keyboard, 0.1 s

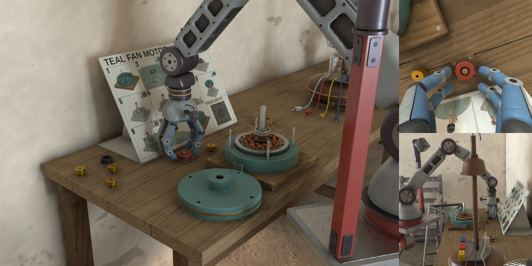R -54 507 1130, 0 100 1, -86 0 -51, 49, tips 19 -33 147, 18 33 146, -18 33 147, -18 -33 147. Base. Camera 530, 0 38 93, 100 0 0

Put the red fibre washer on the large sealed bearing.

> d1 x11 thumb 0 3 0 index 0 -3 0 middle 0 -3 0 ring 0 4 0
